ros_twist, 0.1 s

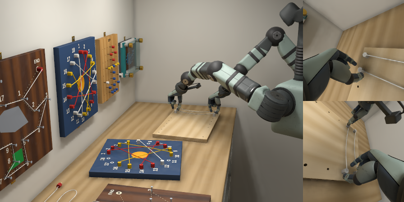R 509 -35 867, 0 -1 -100, 99 -10 1, 14, tips 13 20 105, 13 58 105, 6 36 62, -8 34 56. L 693 54 867, 0 0 -100, -99 10 0, 14, tips 13 -21 104, 12 -59 105, 6 -37 62, -8 -34 56. Base. Camera -612 1628 1482, 66 -70 -27, -73 -68 -1

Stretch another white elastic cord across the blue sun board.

right_twist: {linear: {x: 0.000, y: -0.002, z: 0.061}, angular: {x: 0.00, y: 0.00, z: 0.00}}
right_gripper: {position: 0.014}
right_thumb: {thumb_x: 0.000, thumb_y: 0.000, thumb_z: 0.000}
right_index: {index_x: 0.000, index_y: 0.000, index_z: 0.000}
right_middle: {middle_x: 0.000, middle_y: 0.000, middle_z: 0.000}
right_ring: {ring_x: 0.000, ring_y: 0.000, ring_z: 0.000}
left_twist: {linear: {x: 0.000, y: 0.001, z: 0.060}, angular: {x: 0.00, y: 0.00, z: 0.00}}
left_gripper: {position: 0.014}
left_thumb: {thumb_x: 0.000, thumb_y: 0.000, thumb_z: 0.000}
left_index: {index_x: 0.000, index_y: 0.000, index_z: 0.000}
left_middle: {middle_x: 0.000, middle_y: 0.000, middle_z: 0.000}
left_ring: {ring_x: 0.000, ring_y: 0.000, ring_z: 0.000}
cmd_vel: {linear: {x: 0.000, y: 0.000}, angular: {z: 0.00}}
